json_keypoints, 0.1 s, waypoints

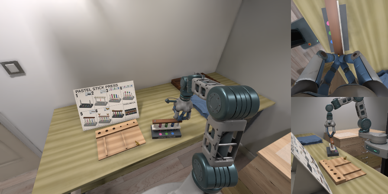R 457 -239 145, 0 1 -100, 39 -92 -1, 9, tips 0 -14 155, 10 0 153, 0 14 156, -9 0 153. Base. Camera 21 136 724, 75 -24 -61, -31 -95 0
{"arm": {"points": [457.7, -239.4, 265.3, 451.7, -225.6, 145.4, 462.9, -251.9, 145.2], "thumb": [0.0, -13.8, 155.3], "index": [10.1, 0.0, 153.3], "middle": [0.0, 13.8, 156.0], "ring": [-9.3, 0.0, 153.0]}, "base": [0.0, 0.0, 0.000]}

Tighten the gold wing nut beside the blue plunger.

{"arm": {"points": [457.6, -239.3, 265.2, 453.5, -229.6, 145.3, 461.1, -248.1, 145.2], "thumb": [0.0, -13.8, 156.2], "index": [10.2, 0.0, 154.3], "middle": [0.0, 13.7, 156.9], "ring": [-9.3, 0.0, 154.0]}, "base": [0.1, 0.0, 0.000]}
